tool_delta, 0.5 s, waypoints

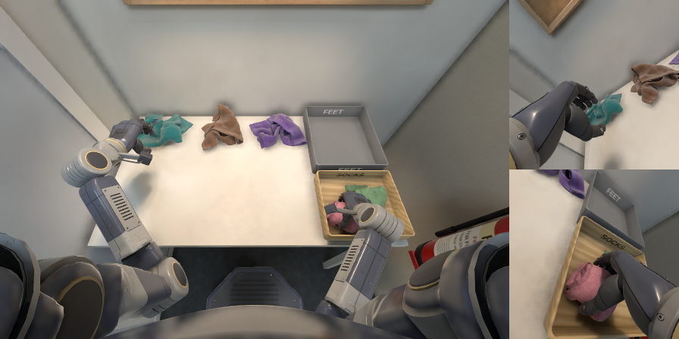R 297 672 245, -1 100 -5, 26 5 96, 89, tips 15 -5 125, 21 98 125, 4 98 125, -12 99 121, -27 95 107. L -336 508 423, 0 91 42, 0 42 -91, 45, tips 15 -17 124, 21 -76 126, 4 -77 125, -13 -77 122, -28 -79 109. Base. Head 0 58. Camera 1508, 0 85 53, 100 0 0

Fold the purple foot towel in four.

R514510381494500490499t500500500i500499500m500500500r500500500l499504498 L500500500500500500499t500500500i500501500m500500500r500501500l500500500 B500500500
